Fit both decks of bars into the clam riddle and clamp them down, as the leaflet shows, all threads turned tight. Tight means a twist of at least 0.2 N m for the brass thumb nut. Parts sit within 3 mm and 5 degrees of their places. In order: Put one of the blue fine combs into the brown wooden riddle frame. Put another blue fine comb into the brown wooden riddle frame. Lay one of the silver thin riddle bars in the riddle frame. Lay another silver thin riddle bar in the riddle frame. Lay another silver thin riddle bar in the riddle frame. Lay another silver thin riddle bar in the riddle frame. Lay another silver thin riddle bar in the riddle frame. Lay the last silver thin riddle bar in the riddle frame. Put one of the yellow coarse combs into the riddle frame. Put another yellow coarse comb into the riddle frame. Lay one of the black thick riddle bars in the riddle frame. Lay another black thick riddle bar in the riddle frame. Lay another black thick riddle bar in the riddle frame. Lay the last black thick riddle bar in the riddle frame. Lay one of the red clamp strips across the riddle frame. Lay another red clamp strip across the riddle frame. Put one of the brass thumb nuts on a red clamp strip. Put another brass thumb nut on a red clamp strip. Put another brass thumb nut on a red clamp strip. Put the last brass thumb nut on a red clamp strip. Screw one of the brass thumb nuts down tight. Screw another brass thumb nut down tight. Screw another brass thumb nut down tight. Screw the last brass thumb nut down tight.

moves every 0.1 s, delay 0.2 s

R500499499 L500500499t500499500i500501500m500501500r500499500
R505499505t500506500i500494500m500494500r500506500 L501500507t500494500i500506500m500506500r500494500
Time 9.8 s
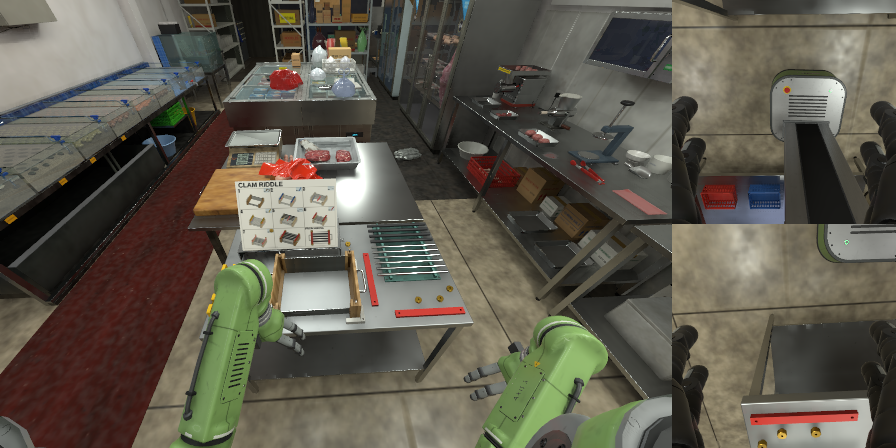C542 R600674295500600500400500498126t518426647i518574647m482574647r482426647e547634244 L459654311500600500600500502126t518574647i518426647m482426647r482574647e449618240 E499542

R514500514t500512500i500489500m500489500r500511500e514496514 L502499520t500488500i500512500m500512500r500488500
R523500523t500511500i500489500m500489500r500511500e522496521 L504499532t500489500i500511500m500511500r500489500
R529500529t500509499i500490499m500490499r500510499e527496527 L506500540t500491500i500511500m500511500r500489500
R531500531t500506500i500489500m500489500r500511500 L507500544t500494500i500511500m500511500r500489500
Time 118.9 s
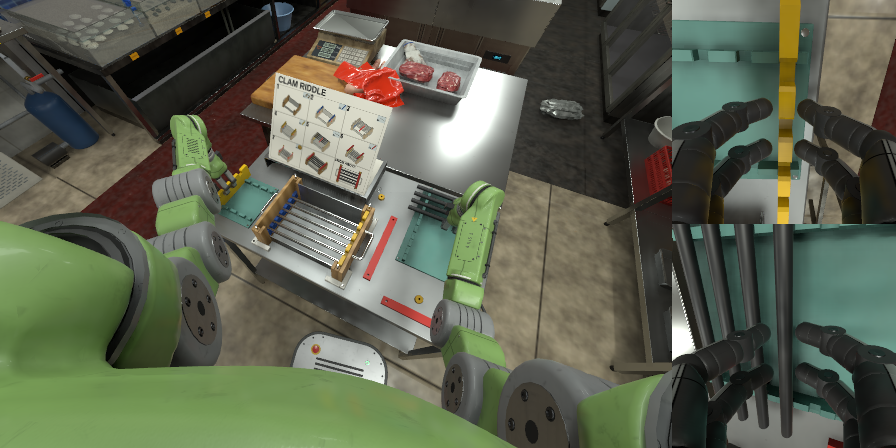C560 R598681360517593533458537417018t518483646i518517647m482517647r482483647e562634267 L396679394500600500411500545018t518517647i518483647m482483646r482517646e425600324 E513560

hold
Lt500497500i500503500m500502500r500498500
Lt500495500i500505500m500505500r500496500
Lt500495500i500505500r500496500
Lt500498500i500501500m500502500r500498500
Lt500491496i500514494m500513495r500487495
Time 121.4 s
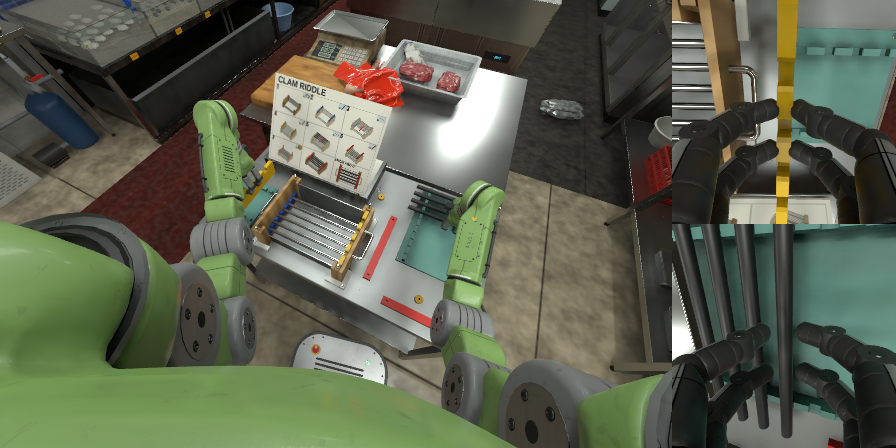C560 R598681360517593533458537417018t518483646i518517647m482517647r482483647e562634267 L433655375499600501411499545006t518511646i518489646m482489645r482511645e446610300 E513560

L533496482
L523508488
L511509494
L503503498
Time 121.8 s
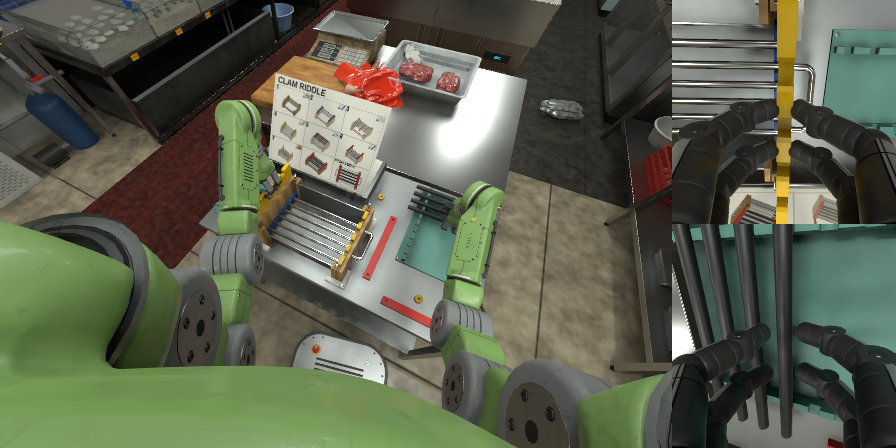C560 R598681360517593534458537417018t518483646i518517647m482517647r482483647e561635268 L446652369499600501411499545006t518511646i518489646m482489645r482511645e450609294 E513560

hold
hold
hold
hold
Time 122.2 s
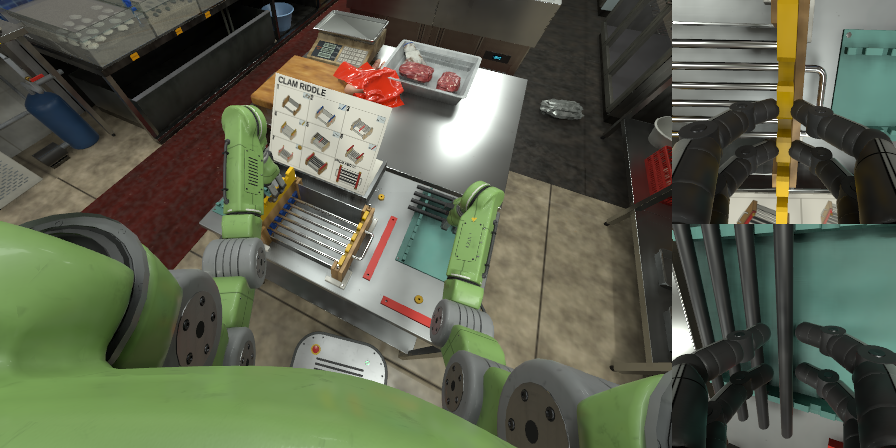C560 R598681360517593533458537417018t518483646i518517647m482517647r482483647e562635267 L448654368500600500411500545006t518511646i518489646m482489645r482511645e452611293 E513560

hold
L500500499
hold
hold
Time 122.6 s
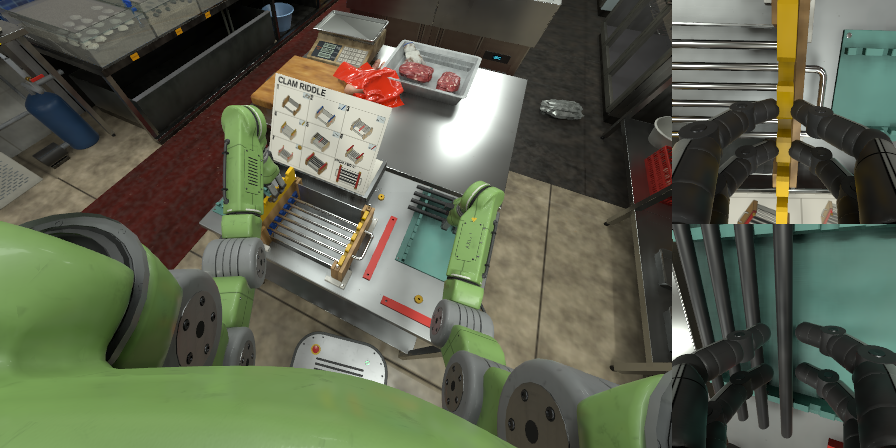C560 R598681360517593534458537417018t518483646i518517647m482517647r482483647e561635267 L448654368500600500411500545006t518511646i518489646m482489645r482511645e451611293 E513560

hold
L498504499500500499500
L497510500500500497500
L498511500
L499510500
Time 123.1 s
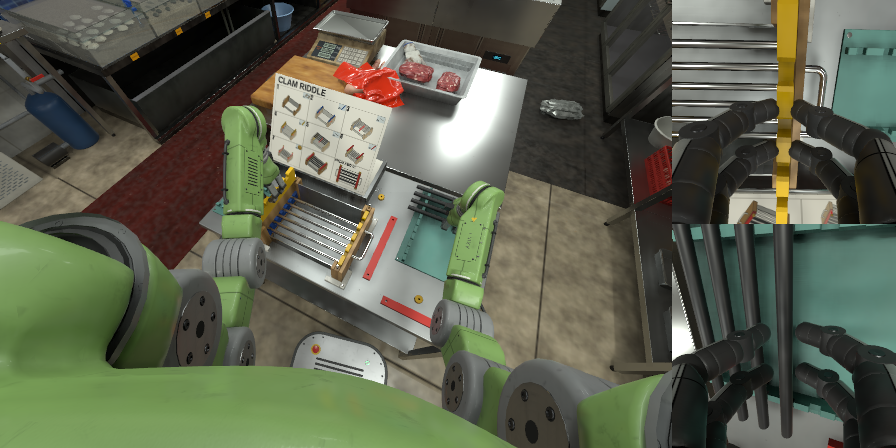C560 R598681360517593534458537417018t518483646i518517647m482517647r482483647e561635267 L447656368501600500411501545006t518511646i518489646m482489645r482511645e451612293 E513560

L500512499
L500515499
L500516499
L500516499
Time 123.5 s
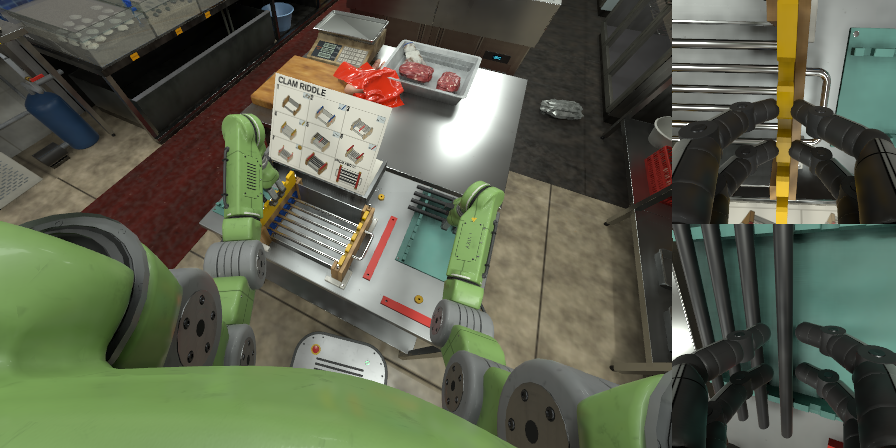C560 R598681360517593533458537417018t518483646i518517647m482517647r482483647e562635267 L447661368502600500411502545006t518511646i518489646m482489645r482511645e451614293 E513560

L499513499
L498509499
L498504499
hold
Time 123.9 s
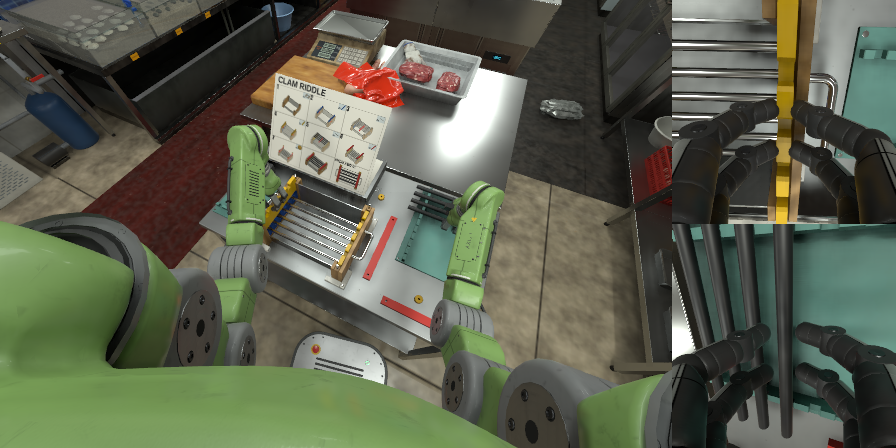C560 R598681360517593534458537417018t518483646i518517647m482517647r482483647e561635267 L447668368502600500411502545006t518511646i518489646m482489645r482511645e451618293 E513560

hold
Lt500514500i500501500m500501500r500507499
Lt500520503r500511502
Lt500524504r500515504
